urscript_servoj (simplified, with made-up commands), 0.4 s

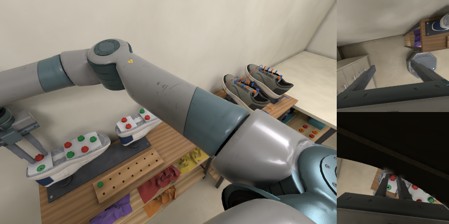R joints 97 -11 -101 66 101 -81 59, 604 189 178, 0 0 -100, 28 -96 0, 28. L joints 135 86 -118 115 100 -104 30, 427 534 295, 0 0 -100, 0 -100 0, 128. Torso joints 732. Base. Head -33 44. Camera 124 -41 654, 60 -40 -69, -55 -83 0
right: servoj([1.6897, -0.1876, -1.7659, 1.1493, 1.7666, -1.4222, 1.0276])
right: rq_move(199)
left: servoj([2.3561, 1.4947, -2.0644, 2.0089, 1.7451, -1.8087, 0.5213])
left: rq_move(0)
set_torso([0.732])
set_base([0.000, 0.000, 0.0000])
set_head([-0.5842, 0.7616])

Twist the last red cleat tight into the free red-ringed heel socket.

right: servoj([1.6777, -0.1858, -1.7465, 1.1507, 1.7462, -1.4361, 0.7607])
set_base([0.000, 0.000, 0.0001])
